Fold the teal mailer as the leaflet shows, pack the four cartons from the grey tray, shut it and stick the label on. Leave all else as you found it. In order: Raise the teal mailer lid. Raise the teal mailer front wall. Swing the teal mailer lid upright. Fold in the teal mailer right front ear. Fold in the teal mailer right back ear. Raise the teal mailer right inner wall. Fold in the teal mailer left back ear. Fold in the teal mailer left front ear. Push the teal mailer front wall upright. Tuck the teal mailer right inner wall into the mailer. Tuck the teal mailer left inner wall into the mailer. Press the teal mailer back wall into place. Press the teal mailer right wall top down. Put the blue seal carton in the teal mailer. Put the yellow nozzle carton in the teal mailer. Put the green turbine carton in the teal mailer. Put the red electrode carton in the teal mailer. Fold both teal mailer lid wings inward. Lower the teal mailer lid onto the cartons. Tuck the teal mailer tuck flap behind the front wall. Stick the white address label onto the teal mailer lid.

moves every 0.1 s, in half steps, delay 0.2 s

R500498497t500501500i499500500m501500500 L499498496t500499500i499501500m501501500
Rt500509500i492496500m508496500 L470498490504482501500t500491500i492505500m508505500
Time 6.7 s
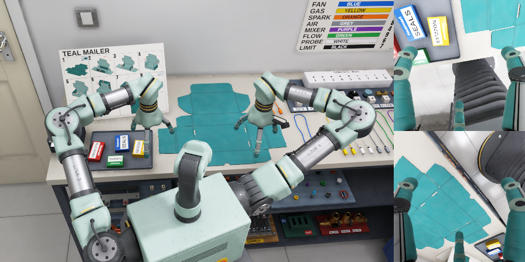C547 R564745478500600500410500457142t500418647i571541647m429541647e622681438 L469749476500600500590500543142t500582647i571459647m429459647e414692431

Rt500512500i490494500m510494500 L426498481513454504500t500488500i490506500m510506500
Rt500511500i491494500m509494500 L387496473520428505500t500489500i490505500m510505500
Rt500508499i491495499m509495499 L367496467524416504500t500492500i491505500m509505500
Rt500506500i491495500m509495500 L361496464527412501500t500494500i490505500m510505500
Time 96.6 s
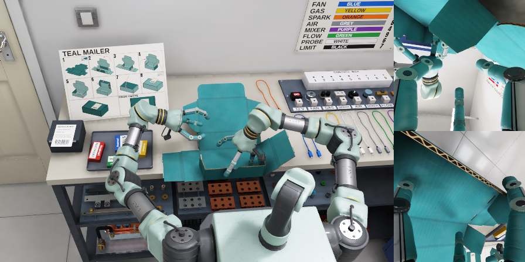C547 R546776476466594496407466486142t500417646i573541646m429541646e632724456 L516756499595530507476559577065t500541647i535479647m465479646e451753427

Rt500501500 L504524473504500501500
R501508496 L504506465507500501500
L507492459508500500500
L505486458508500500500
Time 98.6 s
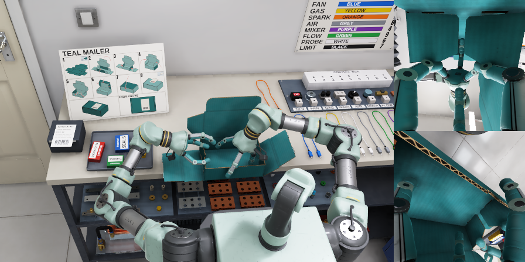C547 R546776474467594493409466477142t500418646i569540647m429541646e632724456 L522764476595531498485551584061t500536646i533478646m465479646e443766413

Rt500502501 Lt500508501i506502501
L503512503497502500500t500509501
Lt500510501i507503501
Lt500511502i508503501
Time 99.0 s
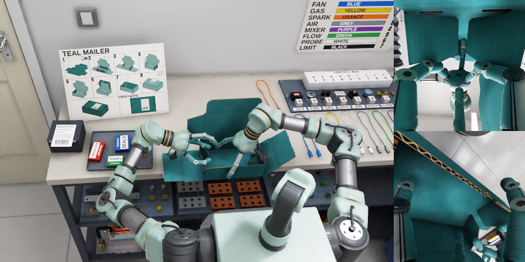C547 R547776474467594492409466476142t500418647i570540647m429541646e632724456 L523764476595531497486551585061t500536646i532479646m465479646e444765415

L501512501t500511502i508503501
Lt500511502i508503501
Lt500511501i509503500
Lt500511501
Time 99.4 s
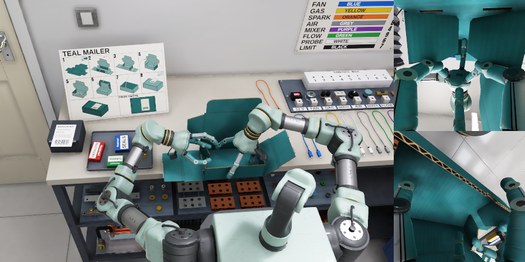C547 R547776474467594492409466476142t500418647i570540647m429541646e632724456 L523764476595531496487551585062t500538646i533479646m465479646e445765415

R501496496t500507500i494497500m507496500 Lt500511501
R500464494496498504500t500512500i489494500m512494501 Lt500512501i510502501
R500428494496496504500t500512500m511494500
R501400499500498503500t500509500i491495500m510494500 Li510502501
R500392500500502503500t500506500i490494500m510494500 Lt500512501i510502501
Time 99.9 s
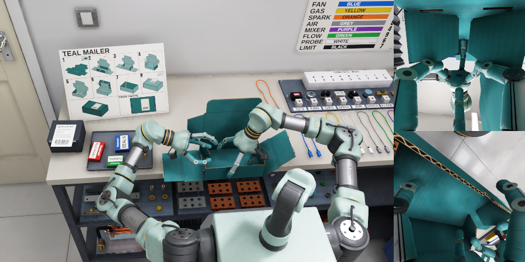C547 R547774473467594491409465476128t500427647i562536647m438536647e632724456 L524764476595530495488552585063t500539647i533480646m465479646e445765415

R499394504500506500500t500505500i490494500m510494500 Lt500512500
R499404513500510500500t500505500i490494500m510494500 Lt500512500i511502500
R500426531500512500500t500507500i490494500m510494500 Lt500513500
R500452548500512500500t500508500i490494500m510494500 Li511501500
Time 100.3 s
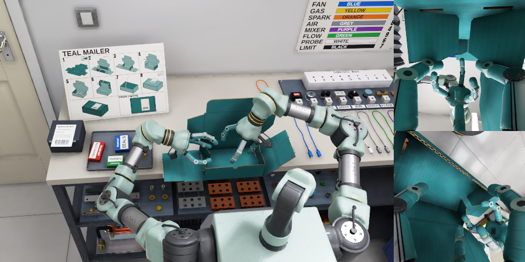C547 R547757474465593491409464477105t500436647i551529647m450529647e632714456 L524763476595530495488552585064t500540647i534480647m465479646e445765415

R502474561500510500500t500509500i490494500m510494500 L500516503
R502484566500510500500t500509500i490494500m510494500 Lt500512501i512501501
R503488568500508500500t500509500i495497500m504498500 Li512500501
R503490568500508500500t500508500i495497500m505498500 L500516503499498501500
